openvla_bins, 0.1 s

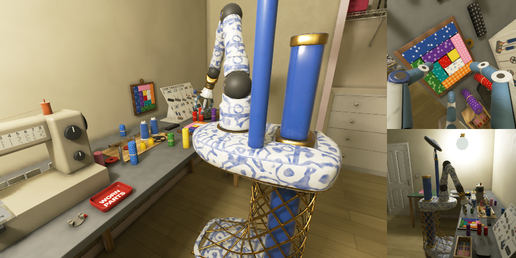R 59 -130 1217, -25 84 49, 9 -48 87, 80, tips 0 -48 147, 42 24 147, -41 24 147. Base. Camera 437, -4 -94 -34

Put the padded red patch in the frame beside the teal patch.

done
